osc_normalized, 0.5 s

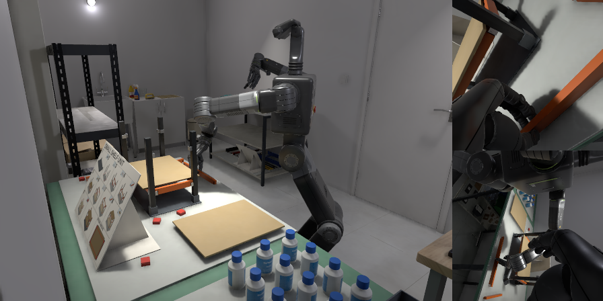R 301 -372 410, 44 42 -79, -59 80 10, 96, tips 15 -12 123, 21 106 124, 4 106 125, -13 107 121, -27 101 104. L 438 110 30, -25 19 -95, -60 -80 0, 6, tips 15 -34 124, 24 -55 125, 5 -54 125, -9 -40 61, -19 -37 57. Base. Camera -165 1444 598, 30 -90 -30, -95 -32 0

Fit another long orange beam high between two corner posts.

[0.000, 0.000, 0.000, 0.000, 0.000, 0.000, -1.00, 0.000, 0.000, 0.000, 0.000, 0.000, 0.000, 0.000, 0.000, 0.000, 0.000, 0.000, 0.000, 0.000, 0.000, 0.000, 0.004, 0.001, 0.138, 0.000, 0.000, 0.000, 1.00, 0.000, 0.000, 0.000, 0.000, 0.000, 0.000, 0.000, 0.000, 0.000, 0.000, 0.000, 0.000, 0.000, 0.000, 0.000, 0.000, 0.000, 0.000]
